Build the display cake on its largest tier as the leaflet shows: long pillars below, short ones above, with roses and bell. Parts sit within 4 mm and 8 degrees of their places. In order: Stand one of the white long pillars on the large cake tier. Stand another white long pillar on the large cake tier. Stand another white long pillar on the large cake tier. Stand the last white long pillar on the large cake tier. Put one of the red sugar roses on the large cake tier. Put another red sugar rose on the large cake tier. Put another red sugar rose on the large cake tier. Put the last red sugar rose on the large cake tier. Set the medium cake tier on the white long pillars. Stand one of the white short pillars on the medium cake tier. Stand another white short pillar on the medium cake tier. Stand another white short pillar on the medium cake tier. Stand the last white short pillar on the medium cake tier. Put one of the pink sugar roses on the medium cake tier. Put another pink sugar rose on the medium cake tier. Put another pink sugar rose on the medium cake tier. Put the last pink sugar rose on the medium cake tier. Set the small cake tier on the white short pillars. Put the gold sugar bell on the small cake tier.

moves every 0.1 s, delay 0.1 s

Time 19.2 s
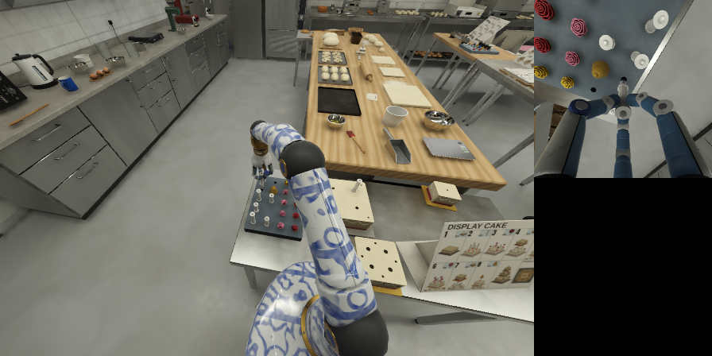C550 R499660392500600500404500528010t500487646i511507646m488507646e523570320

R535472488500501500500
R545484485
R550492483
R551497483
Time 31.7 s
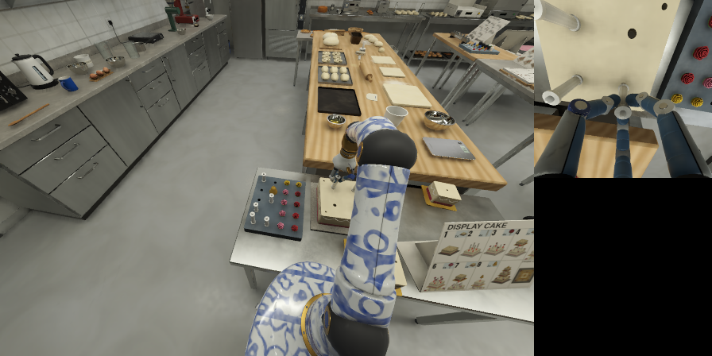C550 R585659383502600500415502552010t500487645i512507645m488507645e560559314

R500501500
hold
Rt500517490m520488487
Rt500513493i484490490m515491491
Rt500504498i494496497m505497497
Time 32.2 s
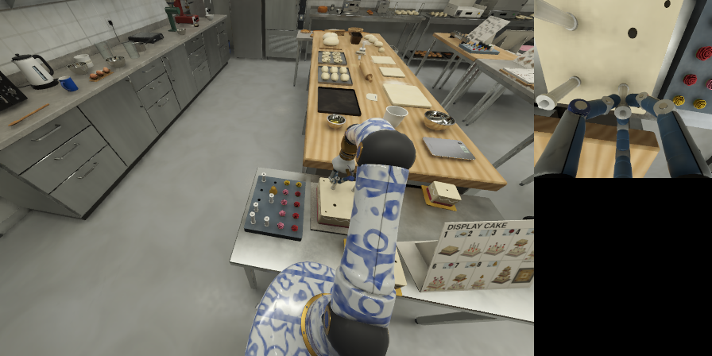C550 R585661383502600500415502552010t500487645i512507645m488507645e560559314

R500499500t500499500i501500500m500501500
Rt500499500i501501500m499501500
R500499500t500499500i502501500m499501500
R500498500t500498500m498501500
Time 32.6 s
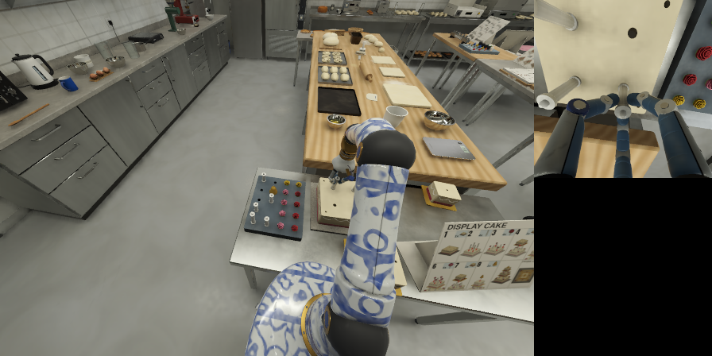C550 R585660383502600500415502552015t500485646i513508646m486508646e560559314

R500497500t500494500i505503500m495503500
R500491500t500489500i510505500m491506500
R500483499t500490501m492505501
R497473498i506504501
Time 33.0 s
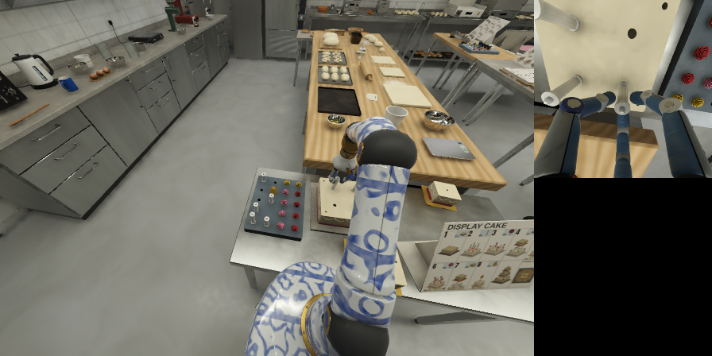C550 R585658383502600500415502552029t500477646i520511646m480511646e560558314

R491467496499501500500m497501501
R480473492499502500500t500499500m498501500
R469485488500504500500t500499500i501500500
R459498484500505500500i501500500
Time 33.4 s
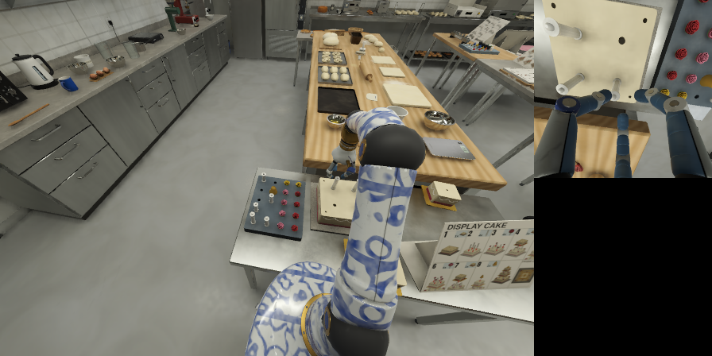C550 R577646380502600500417502555039t500473647i524514647m476514646e555551307

R453505482500506501500
R452508482499507501500
R452509481499507501500
R453510481500508500500
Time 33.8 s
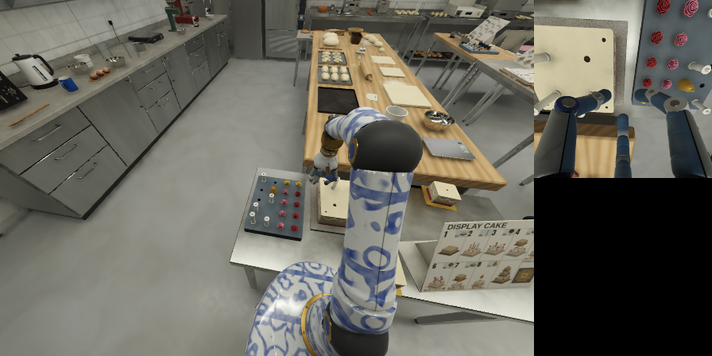C550 R559648373502600500422502562040t500472647i524514647m476514646e548547303

R452510481500508500500
R451510481500508501500
R452511482500508501500
R452511481500509501500
